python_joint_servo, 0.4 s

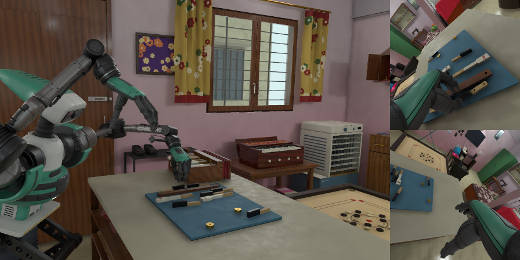R joints 142 56 -75 98 -88 105 -138, 482 -241 359, 0 0 -100, 100 0 0, 96, tips 15 -12 123, 21 106 124, 4 106 125, -13 107 122, -28 104 102. L joints 126 67 -107 100 113 -57 -26, 563 242 68, 1 1 -100, -60 80 0, 18, tips 15 -30 125, 24 -64 125, 6 -63 125, -10 -40 66, -21 -39 60. Torso joints 146. Base. Camera 693 -1095 466, -4 99 -13, 100 5 2
right.servo_j([2.482, 0.975, -1.305, 1.708, -1.529, 1.838, -2.402])
right.gripper.move(0.096)
right.move_thumb(0.015, -0.012, 0.123)
right.move_index(0.021, 0.106, 0.124)
right.move_middle(0.004, 0.106, 0.125)
right.move_ring(-0.013, 0.107, 0.122)
right.move_little(-0.028, 0.104, 0.102)
left.servo_j([2.191, 1.174, -1.861, 1.740, 1.976, -0.996, -0.459])
left.gripper.move(0.018)
left.move_thumb(0.015, -0.030, 0.125)
left.move_index(0.024, -0.064, 0.125)
left.move_middle(0.006, -0.063, 0.125)
left.move_ring(-0.010, -0.040, 0.066)
left.move_little(-0.021, -0.039, 0.060)
torso.move(0.146)
base.move(0.000, 0.000, 0.000)

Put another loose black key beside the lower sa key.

left.servo_j([2.184, 1.174, -1.862, 1.739, 1.973, -0.989, -0.462])
